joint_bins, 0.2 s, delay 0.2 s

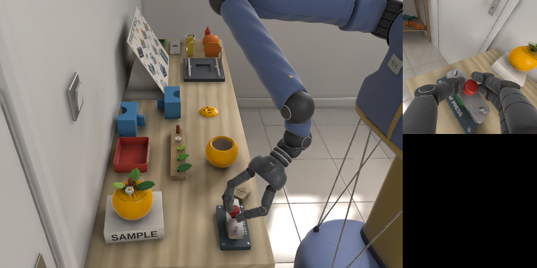R joints 99 9 -115 121 -54 -58 -124, 709 186 83, 73 35 -58, 59 -75 29, 18, tips 0 -22 176, 15 12 175, -15 25 179. Torso joints 638. Camera 968 844 858, -18 -78 -60, -98 21 3

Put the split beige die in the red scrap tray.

132 130 131 132 124 133 131 107 128 114 128 128 144 129 128 141 128 128
